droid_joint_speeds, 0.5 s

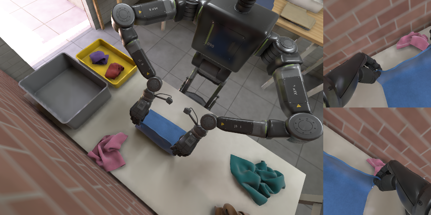R joints 94 33 -123 107 23 -58 109, 533 -116 117, 23 5 -97, 97 0 24, 0, tips 16 46 122, 16 59 126, 3 52 125, -12 49 122, -27 51 109. L joints 87 38 -115 107 19 -51 109, 533 99 118, 23 -23 -95, -97 0 -23, 0, tips 17 -47 122, 24 -55 126, 4 -53 125, -13 -48 122, -27 -50 109. Torso joints 351. Base. Camera 721 93 892, -38 -20 -90, -59 80 7

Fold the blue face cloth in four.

[-0.17, 0.07, -0.06, 0.31, -0.55, -0.40, 0.29, 1.00, 0.000, 0.000, 0.000, 0.000, 0.000, 0.000, 0.000, 0.000, 0.000, 0.000, 0.000, 0.000, 0.000, 0.000, 0.000, -0.18, 0.04, -0.04, 0.31, -0.55, -0.45, 0.23, 1.00, 0.000, 0.000, 0.000, 0.000, 0.000, 0.000, 0.000, 0.000, 0.000, 0.000, 0.000, 0.000, 0.000, 0.000, 0.000, 0.002, 0.000, 0.000, 0.000]
